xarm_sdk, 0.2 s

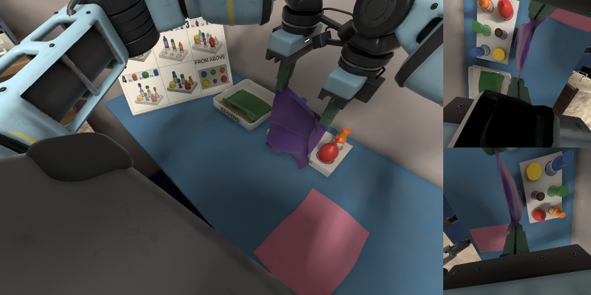R 569 40 190, 0 0 -100, 98 -18 0, 2. L 595 163 214, 0 0 -100, -98 18 0, 2. Base. Head 36 52. Camera 189 44 482, 50 36 -79, 59 -81 0
right.set_servo_cartesian([569.1, 39.7, 190.5, 180.0, -0.1, 79.8])
right.set_gripper_position(14)
left.set_servo_cartesian([595.1, 162.9, 213.9, -179.9, 0.0, -100.4])
left.set_gripper_position(14)
base.move(0.0, 0.0, 0.0)
head.move(36.0, 52.0)

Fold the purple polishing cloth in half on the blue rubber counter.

right.set_servo_cartesian([558.5, 40.7, 179.5, 179.9, 0.1, 79.8])
right.set_gripper_position(0)
left.set_servo_cartesian([584.8, 165.2, 202.9, -179.8, 0.0, -100.3])
left.set_gripper_position(2)
base.move(0.1, 0.0, 0.0)
head.move(35.9, 52.0)
